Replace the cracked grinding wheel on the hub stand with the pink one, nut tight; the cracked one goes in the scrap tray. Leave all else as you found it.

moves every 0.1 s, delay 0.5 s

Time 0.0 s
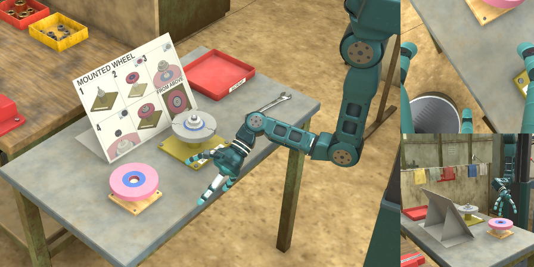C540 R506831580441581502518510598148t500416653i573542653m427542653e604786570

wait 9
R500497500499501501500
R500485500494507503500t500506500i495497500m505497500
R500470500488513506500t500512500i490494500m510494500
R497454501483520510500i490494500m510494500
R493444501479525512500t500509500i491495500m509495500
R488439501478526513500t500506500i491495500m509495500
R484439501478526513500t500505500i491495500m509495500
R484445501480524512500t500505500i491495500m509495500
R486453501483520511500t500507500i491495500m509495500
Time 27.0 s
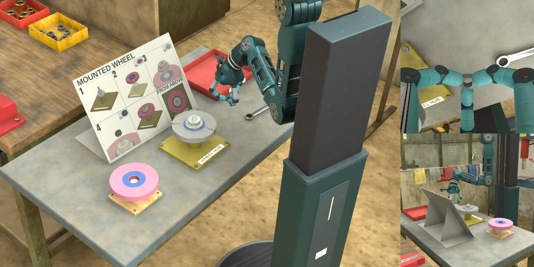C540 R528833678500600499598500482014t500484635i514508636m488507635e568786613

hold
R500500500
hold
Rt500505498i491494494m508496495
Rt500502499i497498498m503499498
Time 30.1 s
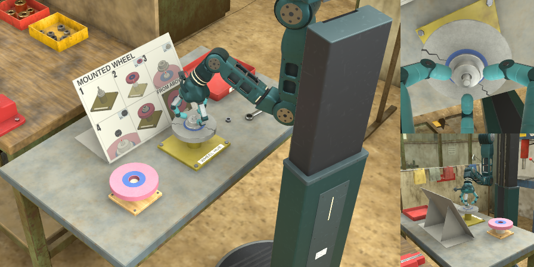C540 R497821642501600500600499496048t500468637i528516637m472516637e571786615

hold
R500500500t500505500i496498500m504498500
hold
Rt500504500i496497500m505497500
Rt500501500i495497500m505497500
Rm505497500
Rt500503498i497498498m502499498
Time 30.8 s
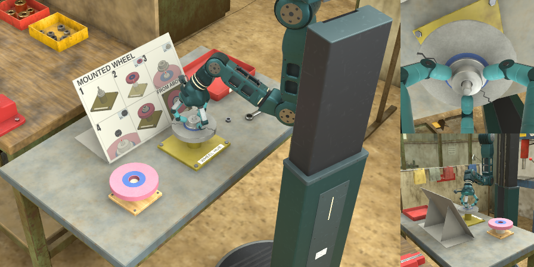C540 R497822643500600500600500496048t500468637i528516637m472516637e572786615

Rt500506497i493496495m507496495
Rt500510495i489493492m511494492
R500499500t500510495i488493492m512493492
R500495500i489493493m511493493
R500490500
R500484500
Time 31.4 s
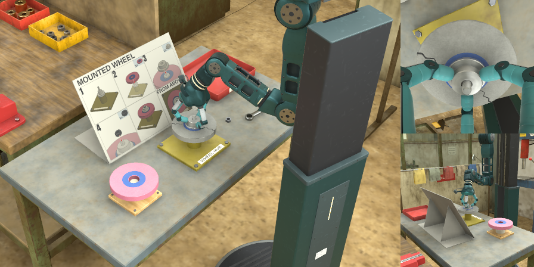C540 R497822643500600500600500496038t500472637i524514637m477513637e572786615

R500480500
R500477500
R500478500
R500484500
R500491500
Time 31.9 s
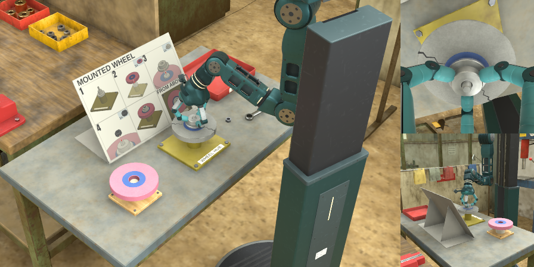C540 R497820643500600500600500496036t500473636i523513636m478513636e570786616

hold
hold
hold
R487499493500496500500
R472499486500493500500
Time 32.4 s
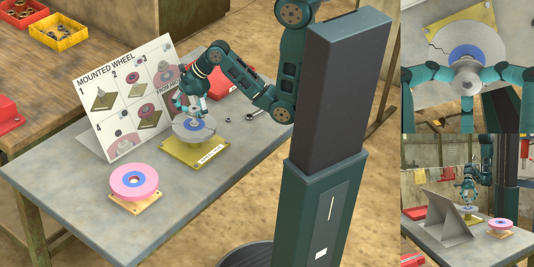C540 R497810643500600500600500496036t500473636i523513636m478513636e567786617

R460499480500490500500
R453500477500488500500
R450500475500487500500
R451502475499487500500
R453511476499486500500
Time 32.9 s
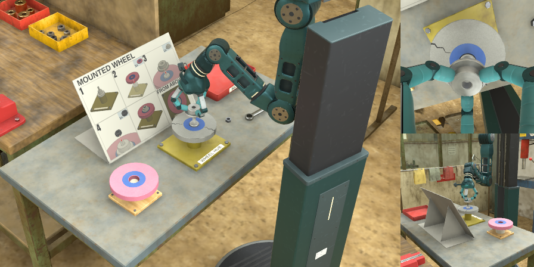C540 R494810641500600500600500500036t500473636i523513636m478513636e562786619

R458522478500486501500
R468535484500490501500
R480546490
R491552496
R499552499
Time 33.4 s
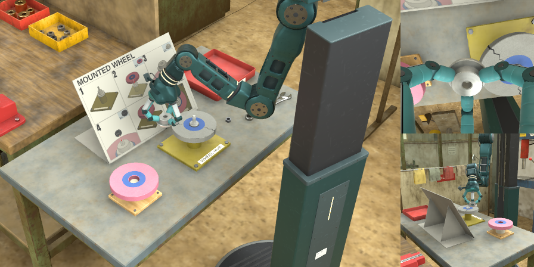C540 R469811628501600500598499522036t500473636i523513636m478513636e542782621

R502545501499499502500
R502536501
R501524501500500501500
R501514501
R500505500
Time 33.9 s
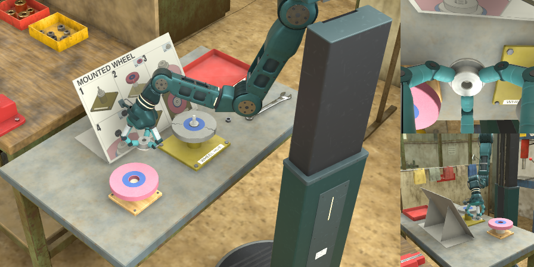C540 R457833621502600500594498533036t500473636i523513636m478513636e538781620

R501501500
hold
hold
Rt500507497i492495496m508494496
R500499500t500502499i497498499m503498499
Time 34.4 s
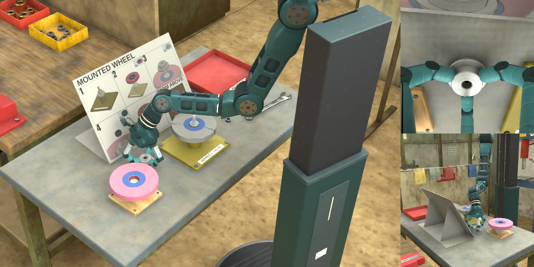C540 R457848622500600500594500534036t500473636i523513636m478513636e539781621

R500497500t500499500i501500500m499500500
R500494500t500499500
R500489500t500498499i501501499m499501499
R500484500t500498499i502501499m498501499
R501475500t500495502i505503502m495503502
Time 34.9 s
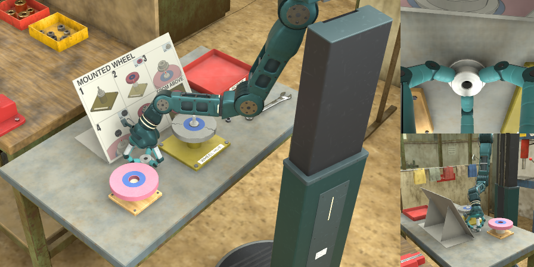C540 R457848622500600500594500534037t500473636i523513636m477513636e539781620

R500464500t500493508i510506511m490506511
R500453500t500487516i510506515m487508516
R501445501t500484514i512507512m486508513
R508444504t500483508i516509507m485509507
R517448510t500481502i517510503m484509502
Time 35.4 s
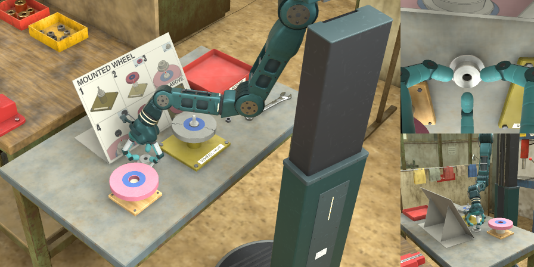C540 R457840622500600500594500534043t500469636i526515636m475515636e540782620

R533465518t500480500i518511502m483510501
R547483524t500480500i517510501m483510500
R554495527t500483500i517510500m484509500
R555499527t500484500i516509499m484509499
R554506527t500490500
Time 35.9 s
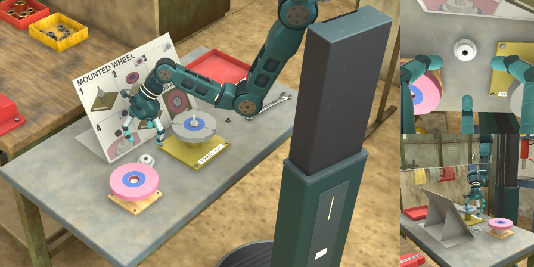C540 R461813623499600500594501534091t500447653i546527652m453527653e538781621

R550513525t500492500
R535524517
R519532510t500499500
R508529504
R503521501
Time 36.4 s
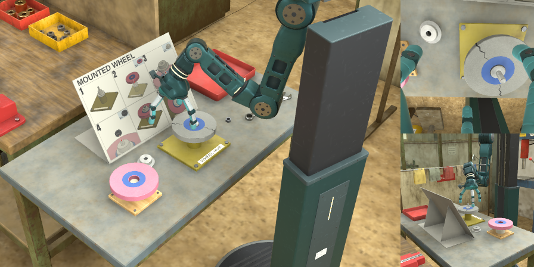C540 R487809637499600500594501534148t500419653i571541652m428541652e557785622

R500515500
R500512500
hold
hold
R500500500
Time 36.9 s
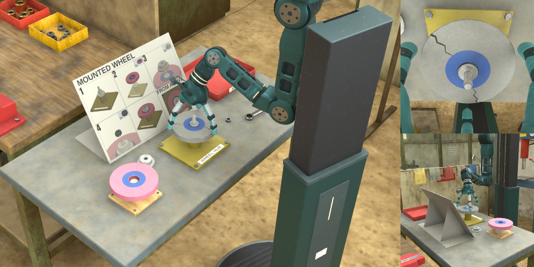C540 R497822642500600500594500534148t500416653i573542652m427542652e568786617

hold
Rt500502500i497498501m504498501
Rt500508500i492495501m508495501
Rt500511499i489493500m511494500
Rt500504500i499499500m502499500
R500499500t500514504i480489506m519489505
Rt500529506i459477505m540477505
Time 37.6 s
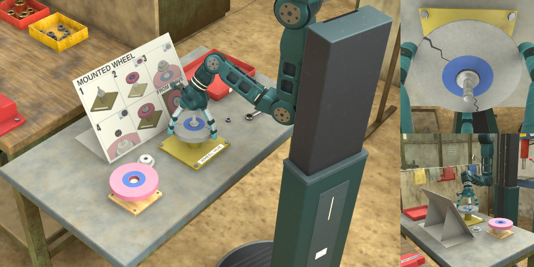C540 R497825642500600500594500534148t500416653i573542652m427542652e568786616

Rt500542504i443467499m556468499
R500497500t500542503
R500494500
R500488500m554469497
R500481500
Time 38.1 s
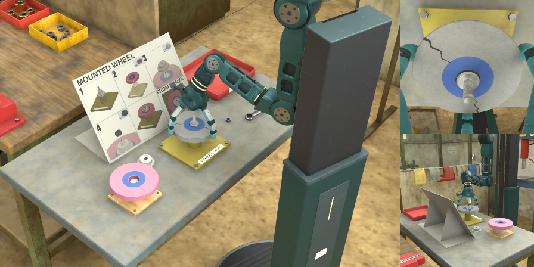C540 R497825642500600500594500534144t500420652i570540652m431540652e568786616

R500475500
R500468500
R500466500
R500469500
R500481500
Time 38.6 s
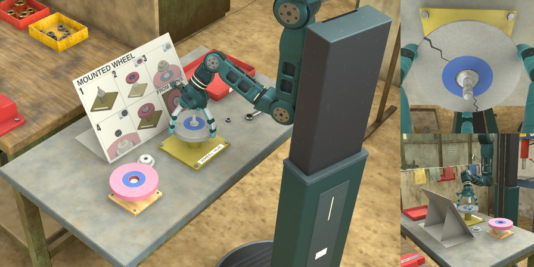C540 R497823642501600500594500534141t500421653i569540653m432539653e567786617

hold
hold
hold
R507497514500503500500
R515497529500507500500
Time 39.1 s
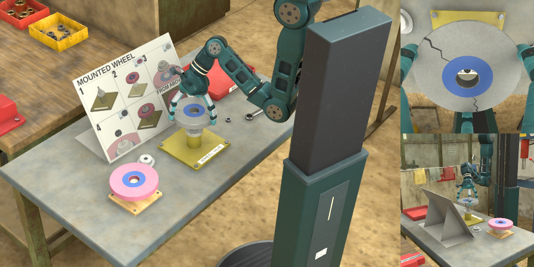C540 R497808643500600500594500534141t500421653i569540653m432539653e562786620

R522498541500510500500
R526499548500512500500
R528498552500513500500
R528498552501513500500
R528498552501513499500
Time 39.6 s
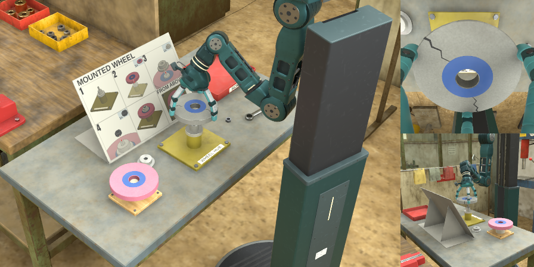C540 R501808650500600500596500527141t500421653i569540653m432539653e562786621

R526498552501513499500
R522497554501513499500
R517498556501514500500t500543502i446468498m553468497
R510498558501514500500
R503498559501514499500
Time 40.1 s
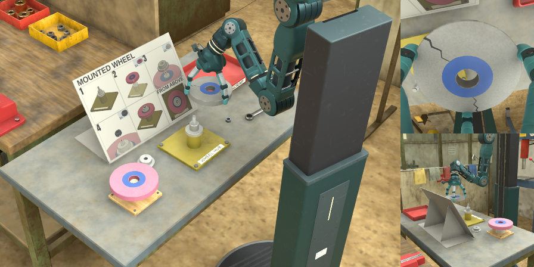C540 R514808675500600499600500507141t500421653i569540653m432539653e560785628

R498497559501513499500i446468498m553468497
R495497559501513500500i446468498m553468497
R495496559502513500500i446468498m553468497
R495498558502513500500i446468498m553468497
R495505556502514500500i446468498m553468497
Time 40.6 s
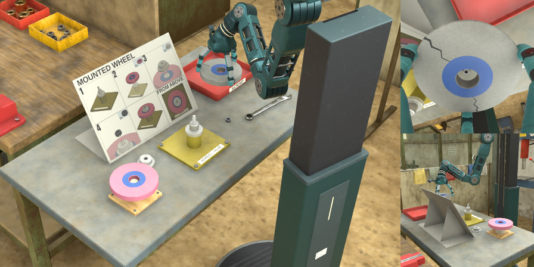C540 R521808705500600499598500482141t500421653i569540653m432539653e557781646

R496515551501514500500i447468498m553468497
R497531535501510500500i447468498m553467497
R498543519502505500500i447468498m553467497
R498544505502503500500i447468498m553467497
R499534501i447468498m553467497
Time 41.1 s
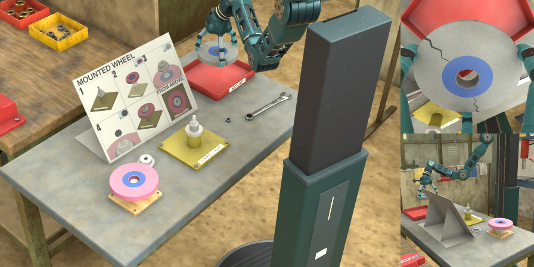C540 R518810735501600499591499459141t500421653i569540653m432539653e552769667

R498518499502501501500i447468498m553467497
Ri447468498m553467497
Ri447468498m553467497
Ri447467498m553467497
Ri447467498m553467497
